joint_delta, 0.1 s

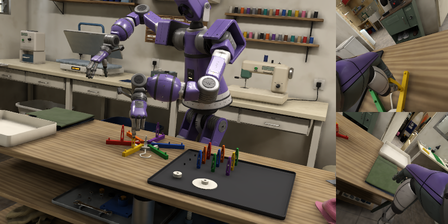R joints 21 116 -35 121 98 -17 3, 371 -390 222, 0 0 -100, 95 30 0, 96, tips 15 -12 123, 21 106 124, 4 106 125, -13 107 122. L joints 59 29 -56 87 11 -102 100, 535 228 78, 4 4 -100, -49 -87 -5, 0, tips 14 -36 124, 16 -56 125, 7 -45 64, -10 -38 59. Torso joints 507. Base. Camera 1321 1367 489, -63 -75 -22, -78 62 9

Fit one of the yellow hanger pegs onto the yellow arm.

R499500503500499499502500 L495497498488496512502500t505469485i506530484m500500500r500500500
